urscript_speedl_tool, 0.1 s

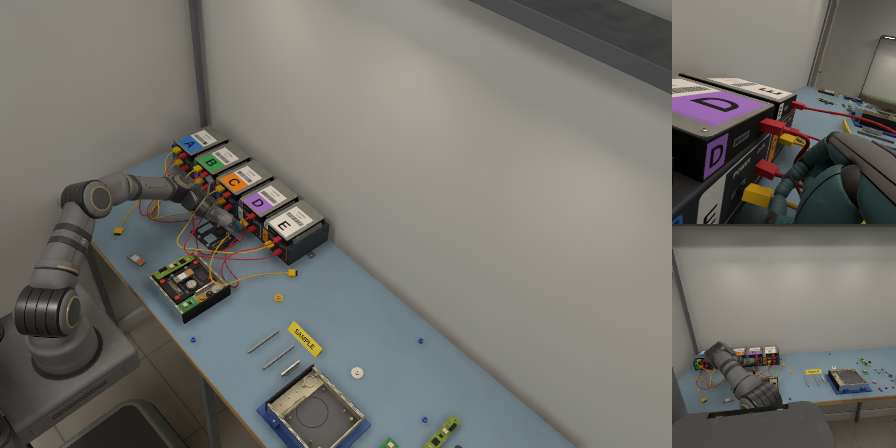R -166 1169 1092, 54 80 26, 66 -21 -72, 0, tips 15 31 91, 16 42 92, 5 37 53. Base. Camera 1203, 7 72 70, 99 -10 0

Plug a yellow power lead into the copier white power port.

speedl(in_tool([0.006, -0.013, -0.001, -0.12, -0.08, 0.19]), a=5)
rq_move(255)
set_thumb([0.000, 0.000, 0.000])
set_index([0.000, 0.000, 0.000])
set_middle([0.000, 0.000, 0.000])
set_base([0.000, 0.000, 0.00])
